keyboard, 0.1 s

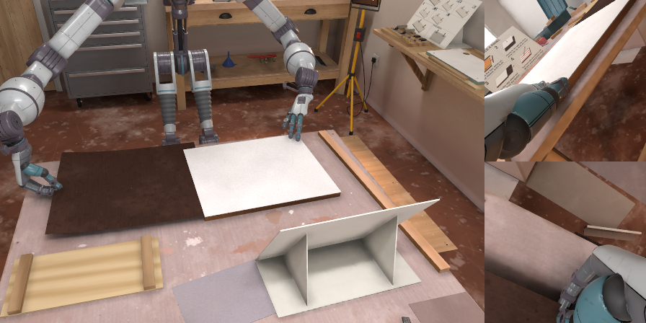R -605 874 1084, 80 60 9, -60 80 -6, 0, tips 22 55 151, 29 72 153, 6 72 154. L 264 937 1557, 7 97 -21, 26 19 95, 35, tips 72 -128 92, 38 -177 119, 6 -190 126. Base. Camera 1678, 1 57 82, 100 -2 0

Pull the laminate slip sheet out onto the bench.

R> a13 s2 L> x15 middle -1 1 0
